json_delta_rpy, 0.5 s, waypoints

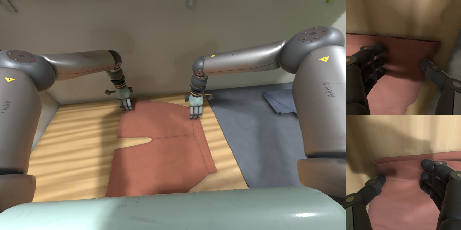R 582 -151 20, 0 0 -100, -100 -6 0, 59, tips 0 -39 145, 23 37 146, 0 38 146, -23 38 146. L 664 259 19, -1 -1 -100, 100 7 -1, 59, tips 0 39 145, 23 -38 147, 0 -38 147, -23 -38 147. Base. Head -3 52. Camera 130 -4 575, 61 -3 -79, -5 -100 0

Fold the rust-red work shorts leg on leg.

{"right": {"position": {"x": -5.3, "y": -1.0, "z": -2.9}, "rotation": {"roll": 0.2, "pitch": -0.3, "yaw": -0.1}, "grip": 0.35, "thumb": {"thumb_x": 0.0, "thumb_y": 8.0, "thumb_z": 0.1}, "index": {"index_x": 0.0, "index_y": -8.2, "index_z": -0.2}, "middle": {"middle_x": 0.0, "middle_y": -6.7, "middle_z": -0.2}, "ring": {"ring_x": 0.0, "ring_y": -8.3, "ring_z": 0.0}}, "left": {"position": {"x": -5.4, "y": -0.3, "z": -3.0}, "rotation": {"roll": -0.1, "pitch": -0.1, "yaw": 0.0}, "grip": 0.35, "thumb": {"thumb_x": 0.0, "thumb_y": -7.4, "thumb_z": 0.0}, "index": {"index_x": 0.0, "index_y": 8.0, "index_z": -0.1}, "middle": {"middle_x": 0.0, "middle_y": 8.1, "middle_z": -0.1}, "ring": {"ring_x": 0.0, "ring_y": 8.0, "ring_z": 0.0}}, "base": {"forward": 0.1, "left": 0.0, "turn_left": 0.0}, "head": {"pan": 0.0, "tilt": -0.1}}
